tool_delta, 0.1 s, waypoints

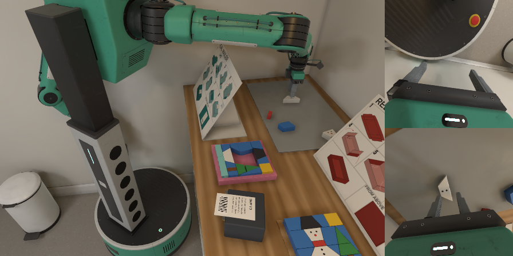R 440 664 1051, -1 100 -1, -10 -1 -100, 38. L -520 1126 1124, 0 100 -1, -99 0 -11, 110. Base. Camera 1593, -3 63 77, 100 5 0

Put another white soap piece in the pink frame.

R507489509501501493500 L501501500
